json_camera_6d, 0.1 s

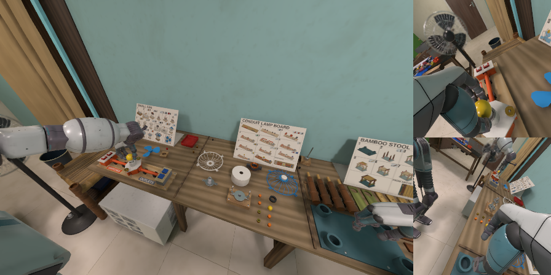R 551 317 464, 1 80 60, -91 -24 34, 27, tips 21 25 154, 22 91 155, 9 55 92. L -486 123 873, 0 80 60, 99 10 -14, 34, tips 22 -30 153, 34 -85 155, 8 -84 154. Base. Camera 1551, 0 -80 -60
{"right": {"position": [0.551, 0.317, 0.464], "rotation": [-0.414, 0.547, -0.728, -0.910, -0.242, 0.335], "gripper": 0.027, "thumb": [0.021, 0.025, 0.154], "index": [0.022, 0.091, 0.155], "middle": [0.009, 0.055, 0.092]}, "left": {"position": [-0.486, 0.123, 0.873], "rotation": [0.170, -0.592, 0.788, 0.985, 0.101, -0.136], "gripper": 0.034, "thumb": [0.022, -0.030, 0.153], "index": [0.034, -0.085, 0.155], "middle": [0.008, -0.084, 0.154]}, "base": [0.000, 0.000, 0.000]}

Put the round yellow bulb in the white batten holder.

{"right": {"position": [0.551, 0.316, 0.464], "rotation": [-0.412, 0.547, -0.729, -0.911, -0.240, 0.335], "gripper": 0.027, "thumb": [0.022, 0.025, 0.154], "index": [0.022, 0.091, 0.155], "middle": [0.009, 0.055, 0.092]}, "left": {"position": [-0.487, 0.125, 0.875], "rotation": [0.169, -0.593, 0.787, 0.986, 0.102, -0.135], "gripper": 0.019, "thumb": [0.023, -0.047, 0.149], "index": [0.033, -0.076, 0.153], "middle": [0.009, -0.077, 0.152]}, "base": [0.000, 0.000, 0.000]}
